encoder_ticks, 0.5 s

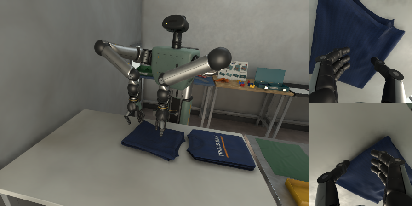R joints 105 23 -119 123 -62 1 35, 392 -88 79, -3 2 -100, -87 48 3, 52, tips 0 -36 145, 23 34 147, 0 34 146, -23 34 146. L joints 111 25 -123 126 -62 0 38, 408 123 93, 4 3 -100, 84 54 4, 52, tips 0 35 145, 23 -34 146, 0 -34 147, -23 -34 147. Torso joints 730. Base. Camera 1154 507 645, -79 -46 -41, -53 84 6
3245,2310,694,3448,1339,2061,2451,52,0,-36,145,23,34,147,0,34,146,-23,34,146,3310,2333,645,3480,1348,2048,2485,52,0,35,145,23,-34,146,0,-34,147,-23,-34,147,730,0,0,2048

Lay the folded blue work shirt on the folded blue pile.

3226,2334,715,3495,1326,2035,2672,52,0,-35,145,23,34,147,0,34,146,-23,34,147,3313,2279,642,3401,1381,2098,2241,52,0,36,145,23,-34,146,0,-33,147,-23,-33,147,729,0,0,2048
